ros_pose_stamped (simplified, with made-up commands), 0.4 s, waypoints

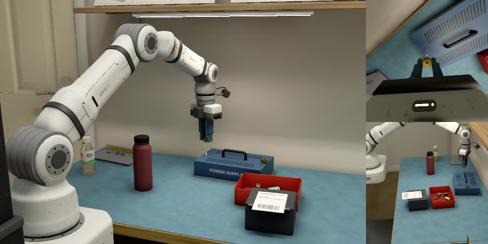R 736 -147 118, 1 0 -100, -49 -87 0, 24. Base. Camera -681 -627 546, 90 36 -24, 37 -93 -2
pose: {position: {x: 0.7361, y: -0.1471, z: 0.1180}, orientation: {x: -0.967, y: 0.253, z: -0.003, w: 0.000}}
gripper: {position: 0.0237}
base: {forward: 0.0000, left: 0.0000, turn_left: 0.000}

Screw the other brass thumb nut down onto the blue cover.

pose: {position: {x: 0.7365, y: -0.1468, z: 0.1140}, orientation: {x: -0.968, y: 0.252, z: -0.003, w: 0.000}}
gripper: {position: 0.0002}
